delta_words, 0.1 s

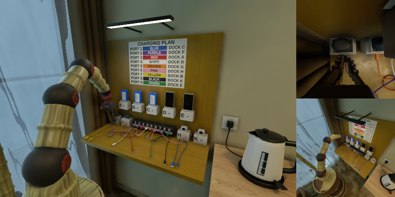R -302 503 1157, 10 97 21, 90 0 -44, 11. Base. Camera 552, 0 26 97, 100 0 0

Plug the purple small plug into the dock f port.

R right 1 up 1 away 2 tipaway 1 close 11 B500500500
